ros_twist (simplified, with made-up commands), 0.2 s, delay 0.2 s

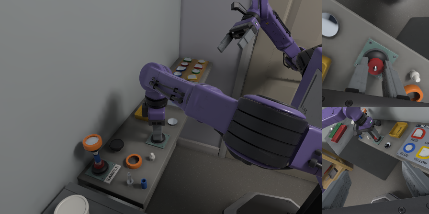R 354 -286 235, 47 73 -49, 61 -67 -43, 94. L 568 28 34, 0 0 -100, -20 98 0, 28. Base. Camera 436 521 518, 19 -78 -59, -97 -23 -1

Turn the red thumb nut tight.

right_twist: {linear: {x: 0.000, y: 0.000, z: 0.000}, angular: {x: 0.00, y: 0.00, z: 0.00}}
right_gripper: {position: 0.094}
left_twist: {linear: {x: 0.000, y: -0.003, z: 0.003}, angular: {x: 0.00, y: 0.00, z: 0.00}}
left_gripper: {position: 0.042}
cmd_vel: {linear: {x: 0.000, y: 0.000}, angular: {z: 0.00}}
